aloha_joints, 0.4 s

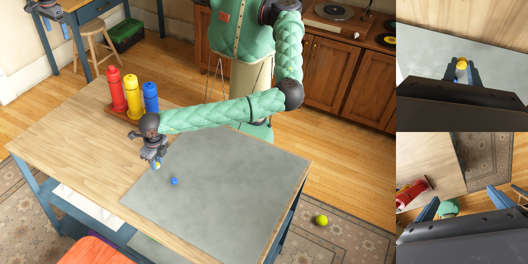R joints 114 61 -102 90 -78 100 -151, 781 -496 326, 0 0 -100, 0 -100 0, 110. L joints 84 32 -88 74 86 -88 -43, 933 185 60, 0 0 -100, -100 -8 0, 25. Torso joints 562. Base. Camera 1509 827 1080, -56 -43 -71, -60 80 -1
[1.474, 0.557, -1.536, 1.297, 1.503, -1.533, -0.746, 0.22, 1.996, 1.066, -1.783, 1.573, -1.366, 1.737, -2.639, 1.00, 0.562, 0.000, 0.000, 0.000]

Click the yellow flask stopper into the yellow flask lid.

[1.533, 0.536, -1.516, 1.415, 1.542, -1.602, -0.609, 0.13, 1.996, 1.064, -1.783, 1.572, -1.366, 1.738, -2.639, 1.00, 0.561, 0.000, 0.000, 0.000]
